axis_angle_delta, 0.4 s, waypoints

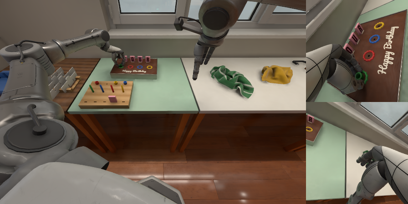R 560 54 247, 0 0 -100, 100 0 0, 104, tips 9 -10 133, 25 112 135, 7 113 135, -11 113 131. L 704 583 60, 0 0 -100, -93 36 0, 19, tips 16 -32 134, 26 -67 135, 7 -67 136, -12 -47 60. Base. Camera 127 37 485, 60 29 -74, 43 -90 0

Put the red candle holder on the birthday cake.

right position: 0.0 0.0 0.0; rotation: -0.42 0.91 0.00 0.1
left position: -0.2 0.1 1.1; gripper: 2.8; thumb: 0.0 0.5 0.0; index: 0.0 -0.6 0.0; middle: 0.0 -0.6 0.0; ring: 0.1 0.3 0.6
base: 0.0 0.0 0.0
